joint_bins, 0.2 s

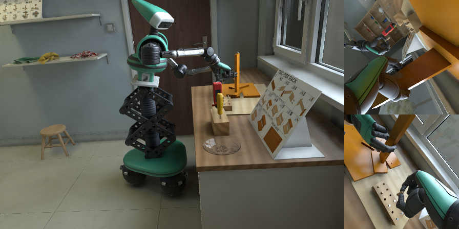R joints 55 95 -47 121 84 -48 12, 478 -340 897, 2 0 -100, 95 32 2, 0, tips 17 35 106, 19 54 108, 7 44 68, -10 41 61, -21 40 55. L joints 45 8 -45 83 94 -26 -152, 601 -166 899, 86 -51 0, 51 86 -1, 54, tips 14 -11 124, 23 -80 125, 5 -80 125, -10 -43 56, -22 -42 51. Torso joints 187. Base. Camera 184 -1836 1291, -2 93 -36, 100 -1 -9

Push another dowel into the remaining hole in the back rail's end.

139 107 145 134 117 95 150 0 128 128 128 128 128 128 128 128 128 128 128 128 128 128 128 128 128 128 128 128 128 128 104 128 128 128 128 128 128 128 128 128 128 128 128 128 128 128 128 128 128 128
